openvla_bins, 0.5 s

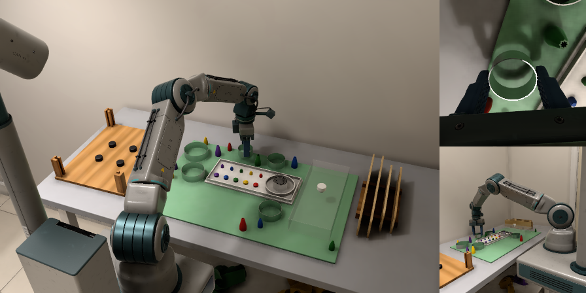R 92 6 1650, 4 81 59, 6 59 -81, 53. Base. Camera 1026, -4 -81 -59

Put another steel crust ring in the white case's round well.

157 122 58 128 128 128 101 128 128 128
